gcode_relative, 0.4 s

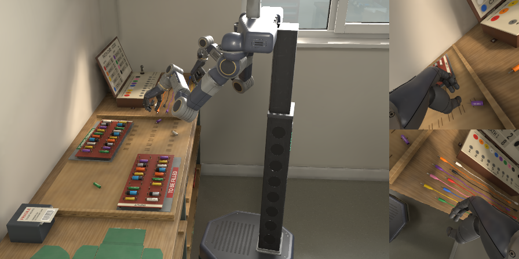R 343 -379 134, -43 0 -90, 90 0 -43, 20, tips 15 30 124, 24 64 125, 6 64 125, -10 40 66, -21 39 59. L 528 -59 97, 2 0 -100, -99 -15 -2, 15, tips 15 -32 124, 24 -63 125, 6 -62 125, -10 -41 65, -21 -39 58. Base. Camera -183 1812 965, 23 -87 -44, -97 -25 -1

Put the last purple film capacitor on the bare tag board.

T1 G91 G1 X0.0 Y0.0 Z0.0 A0.0 B0.0 C0.0 S19.8
T2 G91 G1 X-18.4 Y-12.1 Z-20.2 A-0.4 B0.4 C-15.0 S19.6
